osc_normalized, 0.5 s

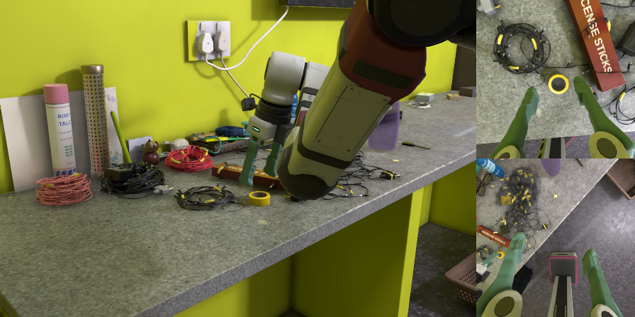R 620 -51 312, 22 12 -97, -31 -93 -18, 100. L 476 353 66, 16 19 -97, 77 -64 0, 62. Camera -392 372 355, 96 3 -29, 3 -100 0

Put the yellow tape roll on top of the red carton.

[0.000, 0.000, 0.000, 0.000, 0.000, 0.000, -1.00, 0.012, -0.005, -0.116, 0.002, -0.035, -0.001, -0.24]
